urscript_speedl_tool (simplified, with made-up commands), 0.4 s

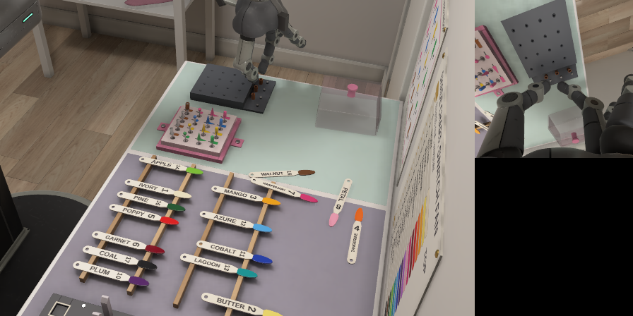R 61 663 996, 4 100 6, 60 -7 80, 12, tips 0 -19 176, 30 125 157, 0 17 178, -30 122 159. Base. Camera 739, 2 68 73, 100 -3 0

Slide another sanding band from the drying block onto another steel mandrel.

speedl(in_tool([-0.004, 0.007, 0.023, -0.01, 0.00, -0.01]), a=5)
rq_move(235)
set_thumb([0.000, 0.000, 0.000])
set_index([0.000, 0.000, 0.000])
set_middle([0.000, 0.000, 0.000])
set_ring([0.000, 0.000, 0.000])
set_base([0.000, 0.000, 0.000])
